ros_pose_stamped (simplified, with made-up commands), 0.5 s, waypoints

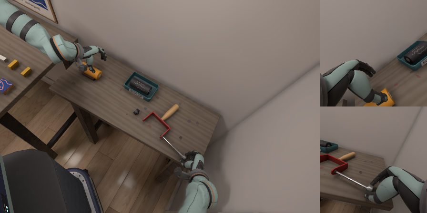R 617 -94 846, -16 47 -87, 94 33 1, 10, tips 13 23 104, 13 54 105, 6 38 53. L 455 374 906, 20 -12 -97, -81 -58 -10, 56, tips 13 -5 104, 18 -73 106, 4 -74 105. Base. Camera 348 -158 1616, 32 34 -89, 89 -44 15
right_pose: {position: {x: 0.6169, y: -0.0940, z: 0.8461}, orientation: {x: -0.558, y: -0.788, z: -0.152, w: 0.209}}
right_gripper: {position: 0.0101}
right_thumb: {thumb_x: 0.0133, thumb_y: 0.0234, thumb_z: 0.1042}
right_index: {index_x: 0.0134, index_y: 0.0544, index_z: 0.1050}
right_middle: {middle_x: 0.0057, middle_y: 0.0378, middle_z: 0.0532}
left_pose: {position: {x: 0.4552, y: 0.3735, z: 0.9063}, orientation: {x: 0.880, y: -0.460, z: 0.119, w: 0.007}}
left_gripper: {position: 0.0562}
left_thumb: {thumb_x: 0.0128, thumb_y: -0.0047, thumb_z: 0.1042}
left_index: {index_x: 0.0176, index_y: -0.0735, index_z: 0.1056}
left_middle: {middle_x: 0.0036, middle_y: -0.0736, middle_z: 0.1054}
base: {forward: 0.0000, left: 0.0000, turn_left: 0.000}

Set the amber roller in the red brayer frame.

right_pose: {position: {x: 0.6170, y: -0.0943, z: 0.8461}, orientation: {x: -0.559, y: -0.788, z: -0.152, w: 0.209}}
right_gripper: {position: 0.0000}
right_thumb: {thumb_x: 0.0149, thumb_y: 0.0344, thumb_z: 0.1013}
right_index: {index_x: 0.0146, index_y: 0.0443, index_z: 0.1020}
left_pose: {position: {x: 0.4239, y: 0.4002, z: 0.8979}, orientation: {x: 0.882, y: -0.457, z: 0.113, w: 0.010}}
left_gripper: {position: 0.0561}
left_thumb: {thumb_x: 0.0126, thumb_y: -0.0044, thumb_z: 0.1042}
left_index: {index_x: 0.0176, index_y: -0.0737, index_z: 0.1056}
left_middle: {middle_x: 0.0036, middle_y: -0.0742, middle_z: 0.1050}
base: {forward: 0.0000, left: 0.0001, turn_left: 0.000}
